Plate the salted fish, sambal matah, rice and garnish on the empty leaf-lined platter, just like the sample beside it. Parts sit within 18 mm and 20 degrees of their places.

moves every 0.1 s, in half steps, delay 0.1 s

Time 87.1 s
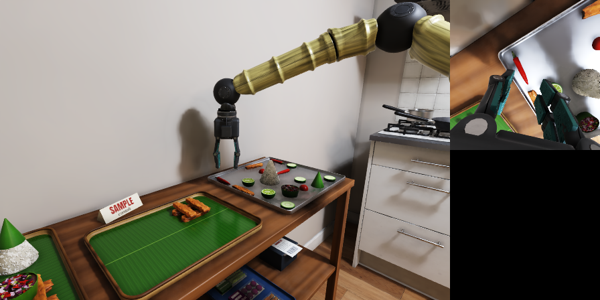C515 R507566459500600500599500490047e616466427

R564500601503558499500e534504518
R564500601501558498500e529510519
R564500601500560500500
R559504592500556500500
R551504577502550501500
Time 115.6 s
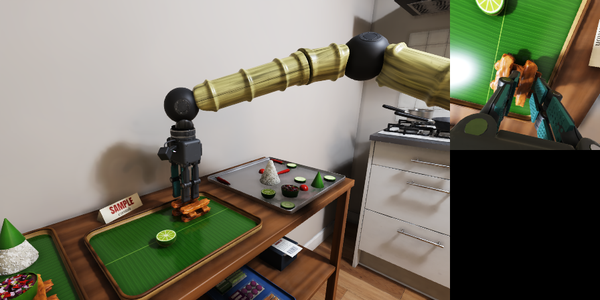C515 R477571409500600500431500572029e593483423

R591460530500500500540e588470545
R606476535498500499540e601476552
R612488537499500497529e607482550
R614492538e609488546
R615496536e612494543
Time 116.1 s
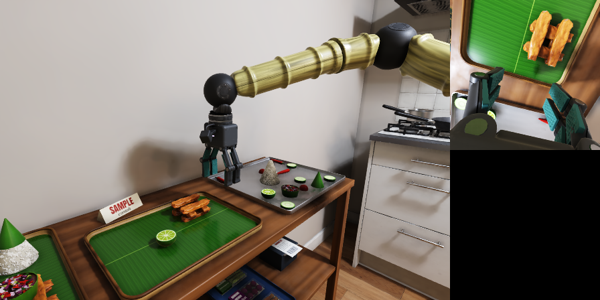C515 R503563418500600500431499572079e617476434

R617500536e613500541
R616504538e614508538
R614504538e615514534
R612508537e615518529
R609512534e612526526
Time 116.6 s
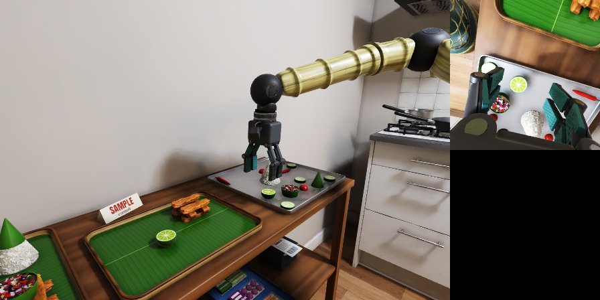C515 R534563428499600500431499572079e647477444

R596518529501502498500
R576522524
R545522516
R523520508
R508512503
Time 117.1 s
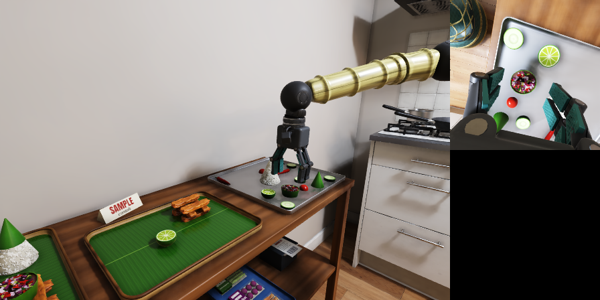C515 R554568434500600500431499573079e670483449

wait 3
R499500497
hold
hold
R498500499
hold
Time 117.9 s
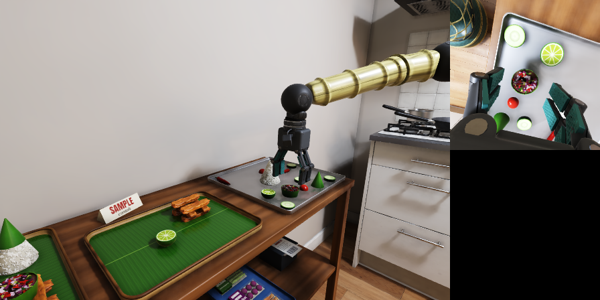C515 R555569435500600501431500573079e671484449

hold
hold
R501510498500500500490
R502520501
R502532501
R500536500e497516508
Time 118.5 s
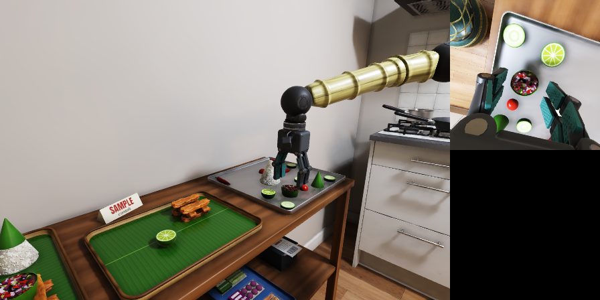C515 R554572435500600500431500573069e670485450

R500534500
R500526500
R501518498
R499510497
hold
